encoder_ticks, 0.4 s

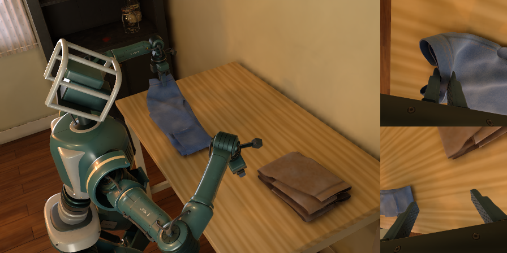R joints 117 81 -96 119 -69 70 46, 422 -266 967, 37 46 -81, 0 -87 -50, 90. L joints 111 69 -106 77 -83 95 8, 473 493 880, 1 -1 -100, 1 -100 1, 12. Torso joints 244. Base. Camera -60 -1142 1834, 30 76 -58, 90 -43 -10
3382,2967,953,3404,1263,2846,2568,90,3311,2832,838,2921,1101,3123,2136,12,244,0,0,2048

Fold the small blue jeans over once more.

3381,2967,953,3403,1264,2846,2568,90,3365,2798,862,2967,1077,3204,2210,7,244,0,0,2048
